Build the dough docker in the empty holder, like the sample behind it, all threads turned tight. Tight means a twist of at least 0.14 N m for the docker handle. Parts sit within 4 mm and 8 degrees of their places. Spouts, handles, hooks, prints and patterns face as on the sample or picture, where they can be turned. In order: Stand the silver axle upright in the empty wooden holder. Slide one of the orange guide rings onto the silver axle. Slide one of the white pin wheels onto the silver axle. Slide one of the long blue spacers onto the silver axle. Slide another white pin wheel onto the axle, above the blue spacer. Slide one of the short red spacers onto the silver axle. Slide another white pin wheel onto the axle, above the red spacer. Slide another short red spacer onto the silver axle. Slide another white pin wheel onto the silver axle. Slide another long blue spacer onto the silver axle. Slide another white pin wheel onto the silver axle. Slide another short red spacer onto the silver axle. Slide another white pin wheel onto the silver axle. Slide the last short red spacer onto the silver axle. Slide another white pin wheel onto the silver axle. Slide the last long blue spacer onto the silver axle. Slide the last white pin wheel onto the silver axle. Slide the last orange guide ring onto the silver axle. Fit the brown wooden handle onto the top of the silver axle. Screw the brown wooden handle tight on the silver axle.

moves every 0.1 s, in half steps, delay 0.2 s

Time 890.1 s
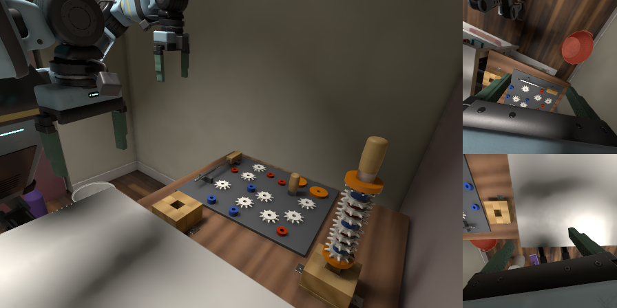C526 R442553349500600499458499409110e388514297 L457535452500600500542500591110e395495496

hold
R500494500e506508498 L500494500e507504508
R498478501e512512498 L498480501e514504516
R498462501e513506502 L498464501e517494519
R498452501e511496507 L498452501e515482514
R500450500e510488509 L500448500e513474508
R500456500e508484510 L502454499500500500500e513472506
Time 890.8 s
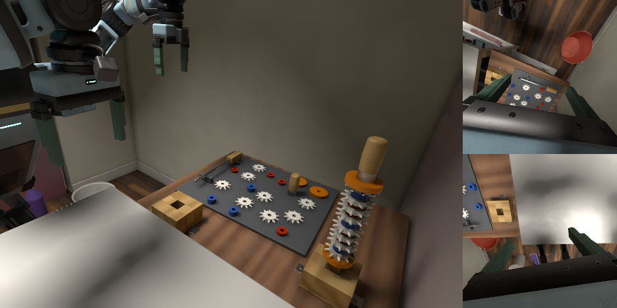C526 R442548349500600499458499409110e390516297 L456530453500600500542500591110e398495499

R502466499e505484507 L502464499e511472507
R502482499e505492502 L502480499e509480507
Re505502502 Le508494506
hold
hold
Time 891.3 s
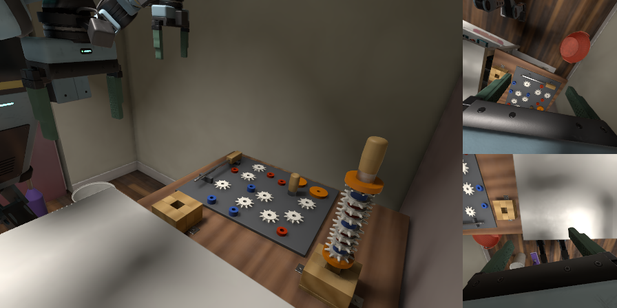C526 R442537349501600499458500409110e392512299 L457519453500600500541500591110e401488500

R500498500 L500498500
hold
hold
B500503499
B500507498
B501512496
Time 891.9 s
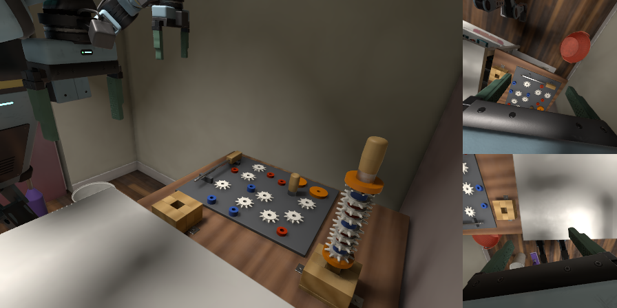C526 R442537349500600499458499409110e392513299 L457519452500600500542500591110e401488501

B501516495
B501519494
B501523494
B501526493
B501529491
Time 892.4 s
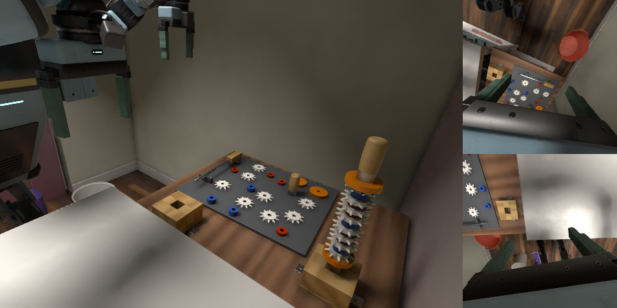C526 R444537352500600499457500410110e394513304 L460519456500600500543500590110e406488506

B502531490
B502533490
B502535489
B502537489
B502538488
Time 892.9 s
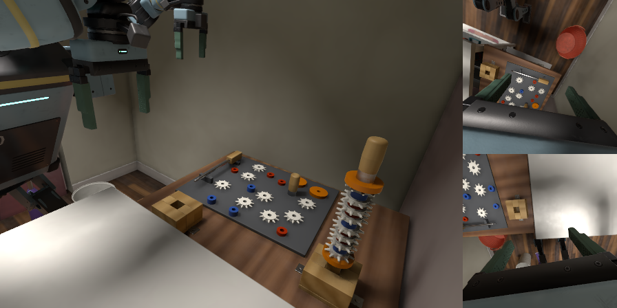C526 R451537363500600499454500411110e398513316 L470519466500600500546500589110e417488517

B502539488
B502539488
B502538489
B502537489
B502537489
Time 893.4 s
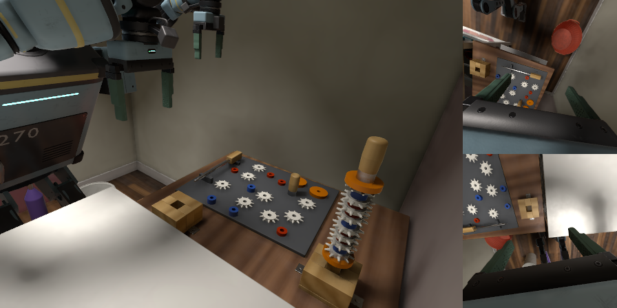C526 R458537375500600499450500413110e405513331 L482519476500600500549500587110e432488531

B502535489
B501534489
B501531490
B501528492
B501525493
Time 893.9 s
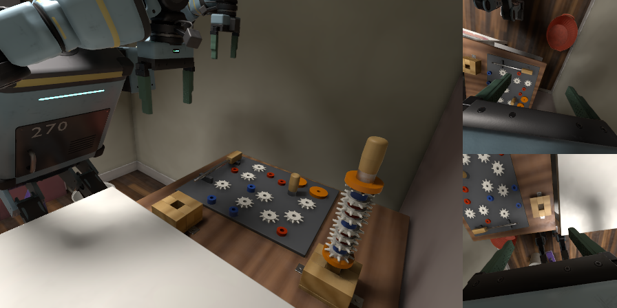C526 R468537388500600499446499416110e411513345 L496519488500600500553500585110e447488543

B501522493
B501519494
B501515495
B501511497
B501507498
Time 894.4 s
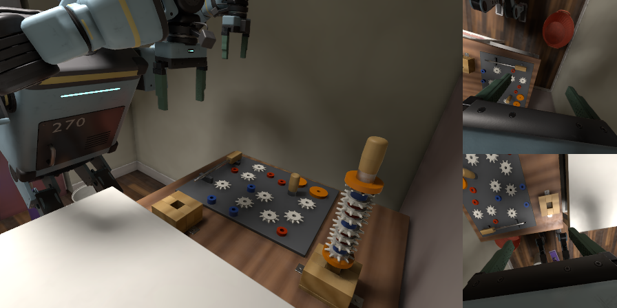C526 R473537395500600499444499417110e416513354 L504519495500600500556500583110e457488552

hold
hold
hold
hold
L502502499
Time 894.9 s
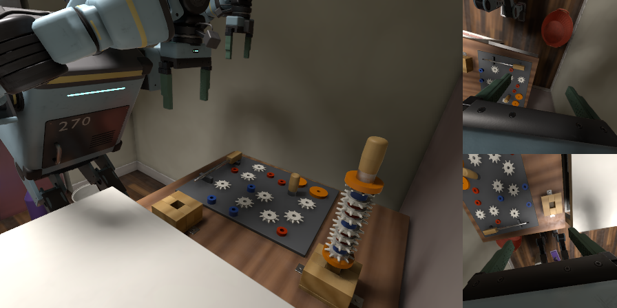C526 R475537397500600499444499417110e417513356 L507520497500600500556500583110e460488554

L504504499497502499500
L505506496495504498500
L506508494494506496500
L508510493492508496500
L509512490490508495500e501510508
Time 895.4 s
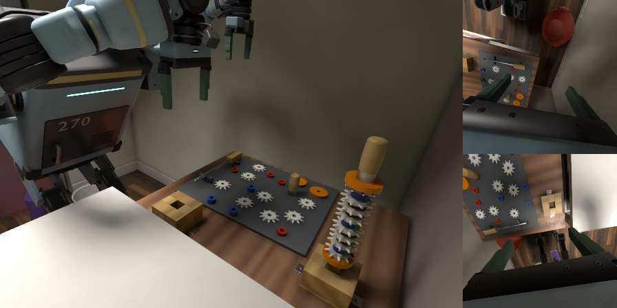C526 R475537397500600499444499417110e417513356 L507520496501600498557501582110e460489554

L513514489489510493500e500512511
L514514485487512492500e502516512
L515516482485514493500e505522515
L516518480484516491500e506526517
L517518477483518487500e506528517
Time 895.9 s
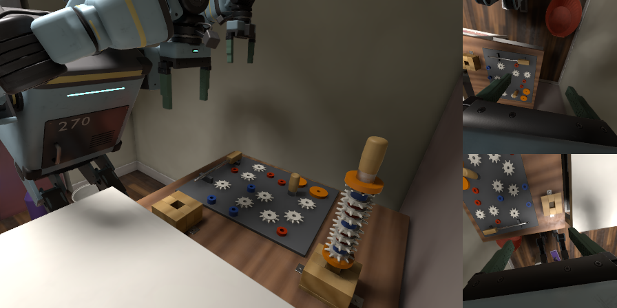C526 R475537397500600499444499417110e417513356 L510523493506599488564505576110e461493557

L516518473480518486500e505532520
L517518469478520484500e507536519
L518516466477522483500e508538518
L516514461476522481500e510542518
L515510457476524479500e510544518
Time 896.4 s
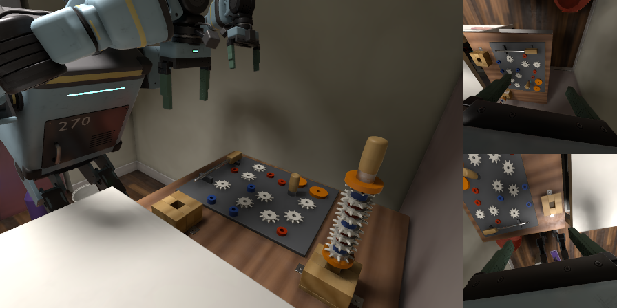C526 R475537397500600499444499417110e417513356 L514528486513594470577509563110e463501561

L513508451472526476500e512546515
L509502448470526474500e512550515
L509496446469524473500e513552512
L508490444468522469500e512554511
L510480444467520467500
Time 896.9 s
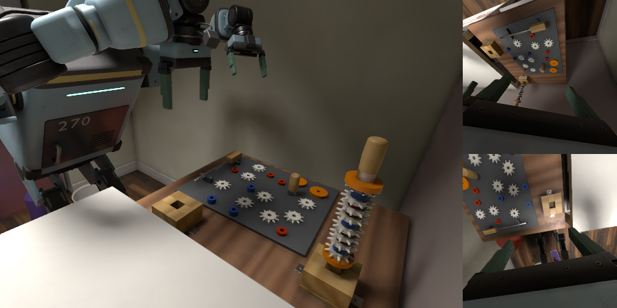C526 R475537397500600499444499417110e417513356 L518531476521582447590506544110e466512566

L513468445467514465500
L516458450464508464500
L520446459464502464500
L524434466460496465500
L525422474458494466500e511530496
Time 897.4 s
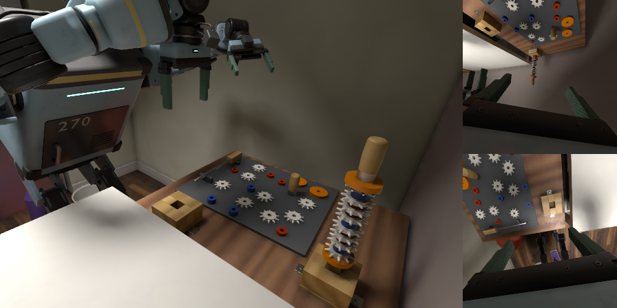C526 R475537397500600499444499417110e417513356 L521524459531551420595486528110e470525567

L520414485457494466500e511534496
L513408493454494465500e508530497
Re500498500 L500402500454498465500e506528498
L484402508455504463500
L471406514456508460500
